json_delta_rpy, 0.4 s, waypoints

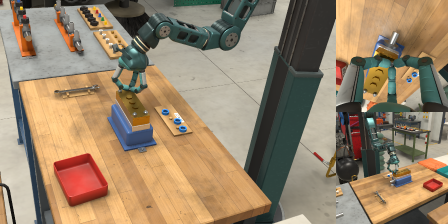R 528 167 118, 8 3 -100, -97 -21 -8, 9, tips 0 -12 136, 11 6 136, -11 6 135. Base. Camera 582 1321 807, -14 -82 -55, -99 10 9

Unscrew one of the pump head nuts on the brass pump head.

{"arm": {"position": {"x": 0.0, "y": 0.3, "z": -1.7}, "rotation": {"roll": 2.5, "pitch": 1.9, "yaw": -35.9}, "grip": 0.10, "thumb": {"thumb_x": 0.0, "thumb_y": -3.6, "thumb_z": 0.1}, "index": {"index_x": 2.6, "index_y": 1.5, "index_z": 0.1}, "middle": {"middle_x": -2.5, "middle_y": 1.3, "middle_z": 0.0}}, "base": {"forward": 0.1, "left": 0.0, "turn_left": 0.0}}
